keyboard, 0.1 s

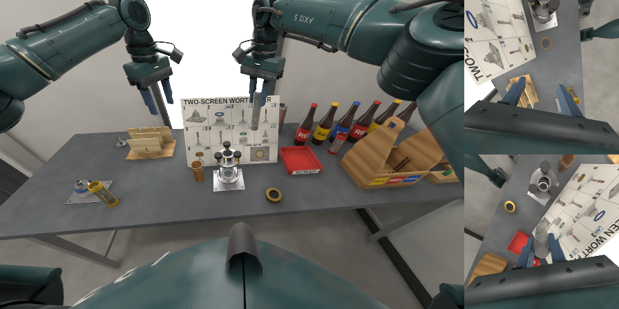R 80 222 468, -1 100 0, -79 -1 61, 27. L -213 224 442, 0 100 0, -39 0 -92, 63. Base. Head 3 45. Camera 551, 0 70 71, 100 0 0

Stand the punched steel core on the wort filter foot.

R> x7 B 2 4 1.3
